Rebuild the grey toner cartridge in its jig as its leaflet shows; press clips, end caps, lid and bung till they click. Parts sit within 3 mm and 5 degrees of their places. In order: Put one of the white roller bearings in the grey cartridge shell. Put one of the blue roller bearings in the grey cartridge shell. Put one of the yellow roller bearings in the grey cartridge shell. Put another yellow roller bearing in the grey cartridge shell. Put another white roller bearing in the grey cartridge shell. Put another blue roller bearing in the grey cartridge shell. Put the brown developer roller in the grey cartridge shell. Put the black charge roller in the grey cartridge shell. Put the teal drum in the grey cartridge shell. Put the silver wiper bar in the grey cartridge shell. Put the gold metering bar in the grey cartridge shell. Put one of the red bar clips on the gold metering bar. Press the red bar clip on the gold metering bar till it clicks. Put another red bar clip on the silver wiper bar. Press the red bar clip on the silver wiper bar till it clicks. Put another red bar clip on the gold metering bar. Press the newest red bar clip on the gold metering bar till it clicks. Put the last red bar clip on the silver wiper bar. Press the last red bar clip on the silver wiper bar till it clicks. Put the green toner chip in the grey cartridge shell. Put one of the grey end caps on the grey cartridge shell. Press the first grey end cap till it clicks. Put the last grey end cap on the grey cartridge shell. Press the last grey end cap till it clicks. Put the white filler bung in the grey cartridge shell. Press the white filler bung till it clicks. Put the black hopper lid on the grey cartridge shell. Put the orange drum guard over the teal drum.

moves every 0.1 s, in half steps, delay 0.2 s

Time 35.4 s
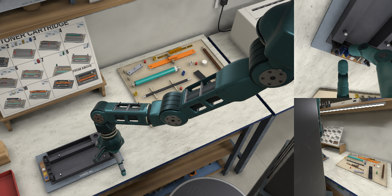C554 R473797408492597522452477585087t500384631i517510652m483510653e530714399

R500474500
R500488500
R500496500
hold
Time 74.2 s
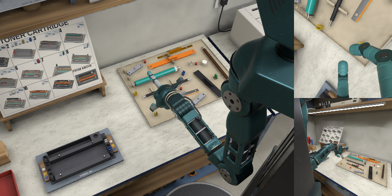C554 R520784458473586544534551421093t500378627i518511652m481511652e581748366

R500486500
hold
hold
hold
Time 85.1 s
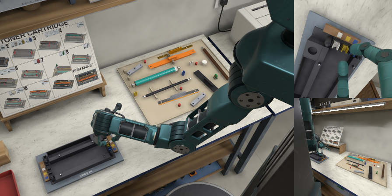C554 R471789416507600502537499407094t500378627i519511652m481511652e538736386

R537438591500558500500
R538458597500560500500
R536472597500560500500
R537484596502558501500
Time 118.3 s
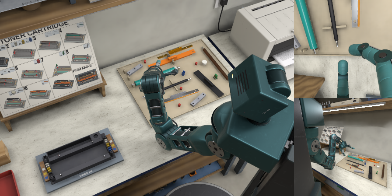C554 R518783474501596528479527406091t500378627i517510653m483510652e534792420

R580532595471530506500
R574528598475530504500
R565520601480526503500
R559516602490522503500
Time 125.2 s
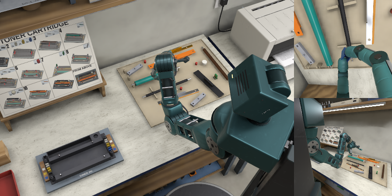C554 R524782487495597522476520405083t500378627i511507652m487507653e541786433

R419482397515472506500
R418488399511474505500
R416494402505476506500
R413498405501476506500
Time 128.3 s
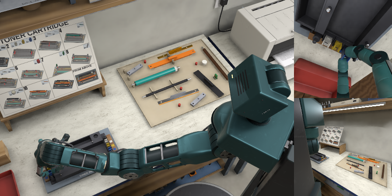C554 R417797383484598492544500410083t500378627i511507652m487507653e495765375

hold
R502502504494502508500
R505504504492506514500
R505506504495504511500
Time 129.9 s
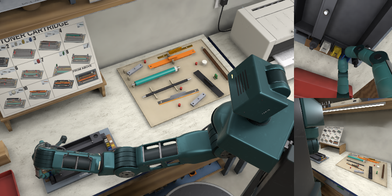C554 R417800383495600497541500409083t500378626i511506652m487507653e492758374

Ri503502502m502499499
hold
Ri501501501m503498498
R500502500i499499500
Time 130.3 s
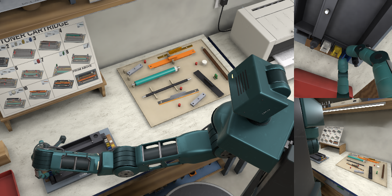C554 R417800383495600498541500409085t500378626i514508653m487507653e491756373

R501502498i498499499m503498499
Ri497498498
Ri495497497m502499501
Ri494497496
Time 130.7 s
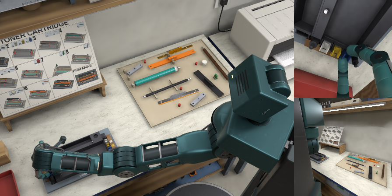C554 R417800383495600498541500409084t500378626i514508654m488507652e491757373

Ri494496496m501500501
Ri493496495
R500504500m499500500
Ri501500497m492505500
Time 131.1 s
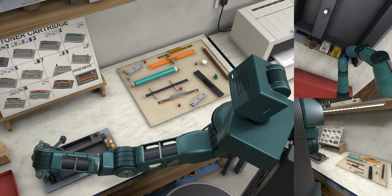C554 R417800383495600498541500409083t500378626i513507652m488507653e491757373

Ri505503499m491505499
Ri509505501m491505499
Ri506504503m497502500
Ri502501502m501499500
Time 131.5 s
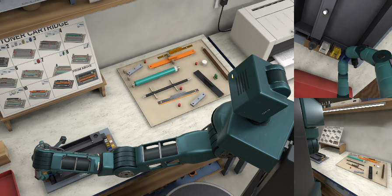C554 R417801383495600498541500409090t500378626i514508650m482511652e491757373

Ri499500502m503498500
Ri498499502m503498500
Ri498499502
Ri498499501
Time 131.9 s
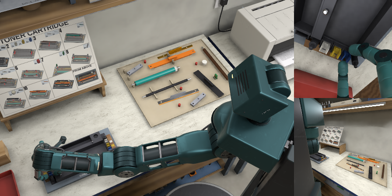C554 R417801383495600498541500409092t500378626i517510653m481511652e491757373

hold
Ri500500499
Ri501501499
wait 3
R500498500
hold
hold
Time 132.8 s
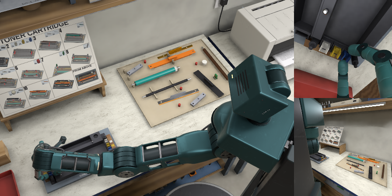C554 R417801383495600498541500409091t500378626i516510653m483510652e491757373

hold
R500482500
R500466500
R500460500
R502464501
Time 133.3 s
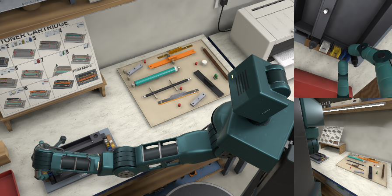C554 R417800383495600498541500409091t500378626i517510653m483510652e491756373

R500476500
hold
hold
Rt500516515
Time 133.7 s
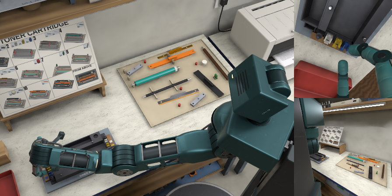C554 R417792383495600498541500409091t500378626i517510653m483510652e490753373

Rt500530523
Rt500527519
Rt500532516
Rt500535511
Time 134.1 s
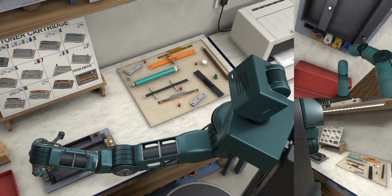C554 R417792383495600498541500409081t500392640i517510653m483510652e490753373

Rt500536508
Rt500536503
Rt500530499
Rt500524496
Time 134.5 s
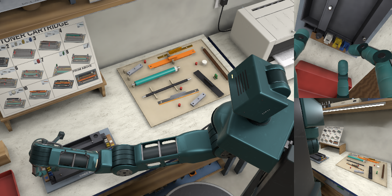C554 R417792383495600498541500409052t500436658i517510653m483510652e490753373

Rt500517494
hold
hold
R513490517t500502499
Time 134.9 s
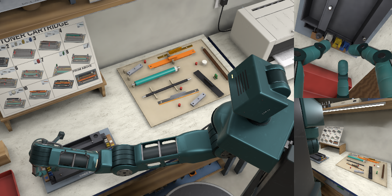C554 R417792383495600498541500409029t500470655i517510653m483510652e490753373

R531480535500502500500
R555484560500506500500
R574492578500508500500
R585498591498510499500
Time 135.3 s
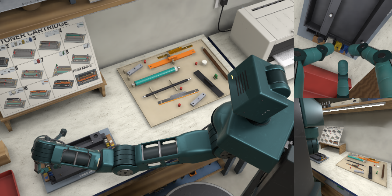C554 R420790386495600498541500409026t500475652i517510653m483510652e491757375

R588500596500510497500
R586500597501510498500
R582498599504510501500
R574494606508510506500
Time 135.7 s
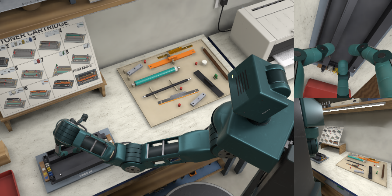C554 R437789404494600498534500406026t500475652i517510653m483510652e499772385

R568492611510510507500
R569490609511510505500
R572492604509512504500
R578492601508514503500
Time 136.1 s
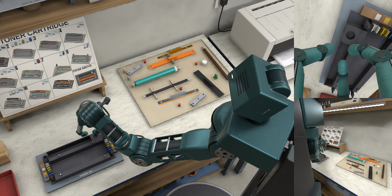C554 R454787426490599503527506404026t500475652i517510653m483510652e507780396

R582494599509516501500
R584496595507518500500
R586496592506518499500
R590498590502520497500
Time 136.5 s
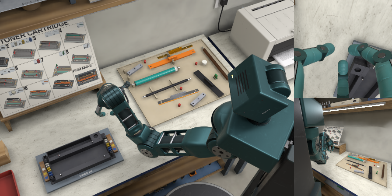C554 R471786447488599510517512402026t500475652i517510653m483510652e515785407

R594500588501522498500
R595500584501522498500
R598500583500524497500
R600502580497526498500
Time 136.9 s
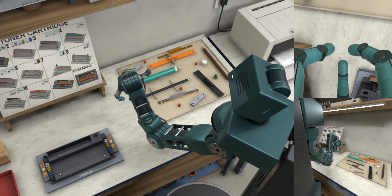C554 R491785467490599514503514401026t500475652i517510653m483510652e524787418

R602504577495526496500
R605506574495528496500
R606506569492530497500
R608506566491534499500
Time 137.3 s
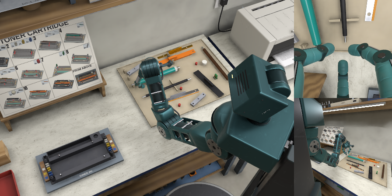C554 R513786483494599513485512402026t500475652i517510653m483510652e535786429

R611508565488536499500
R612508564488536499500
R610506563488538499500
R607504567493538500500
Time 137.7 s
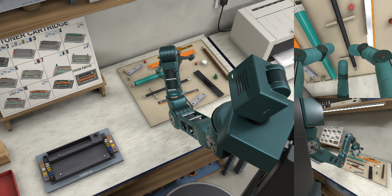C554 R537788497498600506461505408026t500475652i517510653m483510652e547783439

R604500575498536499500
R602498577501534498500
R601500576501534498500
R601502578501536498500
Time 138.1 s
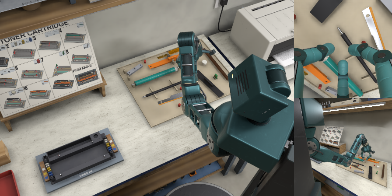C554 R557789509498600500440499420026t500475652i517510653m483510652e559775449

R598506576502534497500
R586518565502530497500
R573530556501526498500
R555538543501522498500
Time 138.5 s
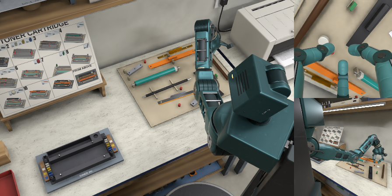C554 R583789527499600500420499440026t500475652i517510653m483510652e570762458

R531542525504516498500
R512536511504510498500
R502520504
hold
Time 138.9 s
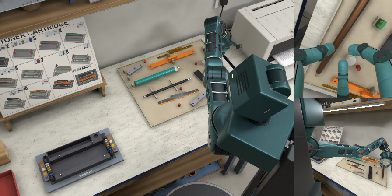C554 R595796535499600499412499453026t500475652i517510653m483510652e576749462

hold
hold
hold
hold
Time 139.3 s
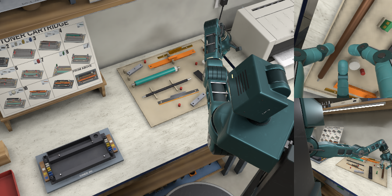C554 R596799536500600501410500456026t500475652i517510653m483510652e576749462

R497500500
hold
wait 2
R503510500499500502500i505503499m495503500
R504522498
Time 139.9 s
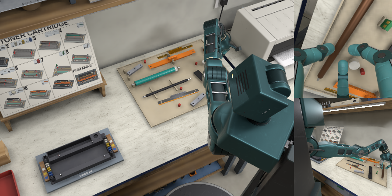C554 R596800536500600501410501456026t500475652i517510653m483510652e576749462

R502532497i505503500m496502500
R500534500498500499500
R500526500
R499514502
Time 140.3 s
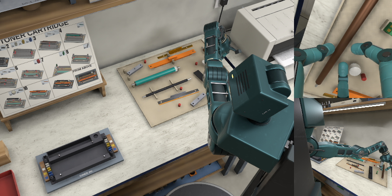C554 R596805535500600500410500456033t500475652i521512652m478513652e576750462

R500508500
R500502500
hold
hold
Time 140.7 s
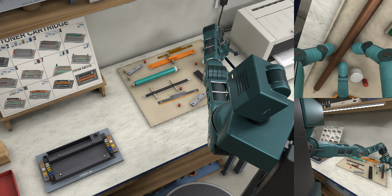C554 R596808536500600499410500456034t500475652i522513653m478513652e576749462

hold
hold
hold
R501500498
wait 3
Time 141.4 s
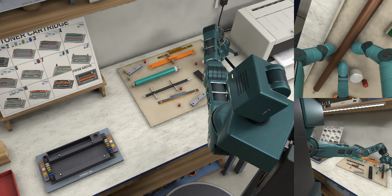C554 R596808535500600499410500456034t500475652i522513653m478513652e576749462

Rt500505500i495497500m505497500
Rt500510500i491495500m509495500
Rt500507498i490494496m510494496
Rt500518491i477487486m523487486
Rt500528483i467481474m532481474
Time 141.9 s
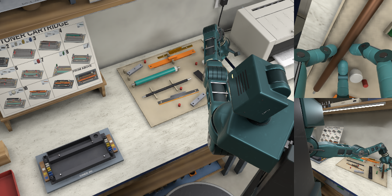C554 R596808535500600499410500456023t500480653i517510653m483510653e576750462

Rt500530480i469482473m531482473
Ri473485477m526485477
Ri476486478
hold
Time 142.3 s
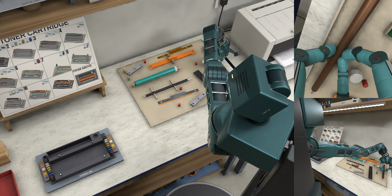C554 R596808535500600499410500456008t500478652i506504647m494504647e576750462

hold
R500496500
R500486500e500490500
R500474500e500476500
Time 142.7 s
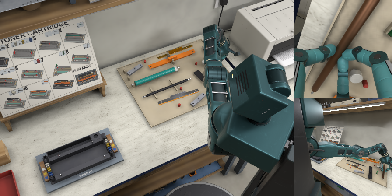C554 R596808535500600499410500456008t500478652i506504647m494504647e576750462

R500462500e500466500
R500454500e500464500
R500456500e500466500
R501464498e501468498
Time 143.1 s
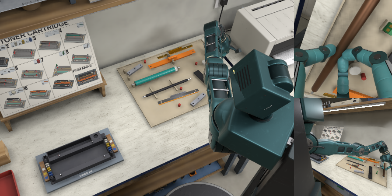C554 R596802535500600499410500456008t500478652i506504647m494504647e576745462

R501464498e501466498
R498464499e500464500
R498464499e500464500
R500460500e500462500
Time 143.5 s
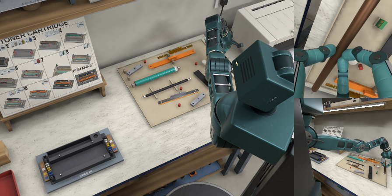C554 R596793535500600499410500456007t500478652i506504647m494504647e576738462

R500464500e500464500
R500466500e500464500
R500466500e500464500
R500464500e500466500
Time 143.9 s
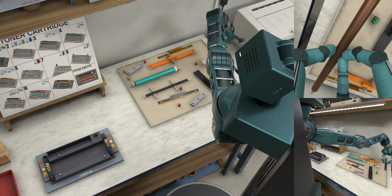C554 R596786535500600499410500456007t500478652i506504647m494504647e576730462

R500464500e501468498
R498470499e501470498
R500468500e501468498
R500468500e501468498
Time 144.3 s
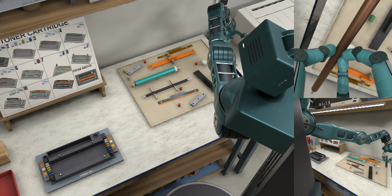C554 R596778535500600499410500456007t500478652i506504647m494504647e576723462

R500468500e501468498
R500466497e501468498
R498464499e501462498
R500470500e500460500
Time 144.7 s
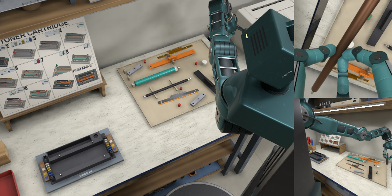C554 R596772535500600499410500456007t500478652i506504647m494504647e576716462

R500482500e500470500
Re501488498
R500498500
hold
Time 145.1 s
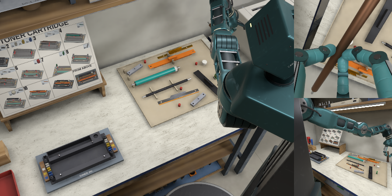C554 R596767535500600499410500456007t500478652i506504647m494504647e576708462

hold
hold
R488488486502500501500
R471480469503498500500
R449490448
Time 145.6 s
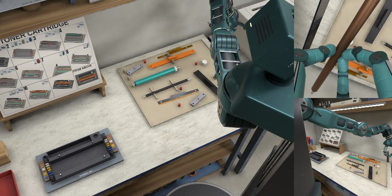C554 R596767535500600499410500456007t500478652i506504647m494504647e576708462

R435502433500496500500
R424512420500494500500
R416514412500492497500
R411516408500490497500
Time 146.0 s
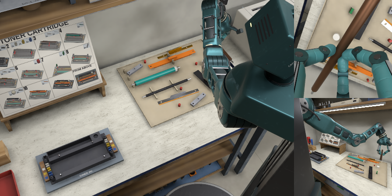C554 R585765524500600502411501454007t500478652i506504647m494504647e571727454

R409516407500488497500
R412516404501486496500
R414514403501484496500
R416512402502480494500
